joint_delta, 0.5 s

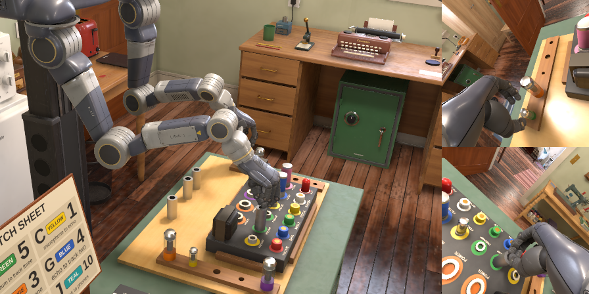R joints -6 34 -2 73 1 -71 1, 596 -124 981, 0 0 -100, 99 13 0, 0, tips 16 44 121, 23 55 123, 6 54 123, -10 40 65, -21 39 58. L joints -12 3 1 105 -30 -87 52, 418 225 941, 0 0 -100, -71 -71 0, 34, tips 15 -23 124, 24 -71 126, 7 -71 125, -10 -40 66, -21 -39 60. Torso joints 710. Base. Camera 894 -1287 1754, -30 83 -46, 93 37 6

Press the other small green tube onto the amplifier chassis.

R501480500485500534499502t499496502i501501501m500501502r500500499l500500499 L500503500496500500500501t500500500i500500500m500500500r500500500l500500500 B500500500
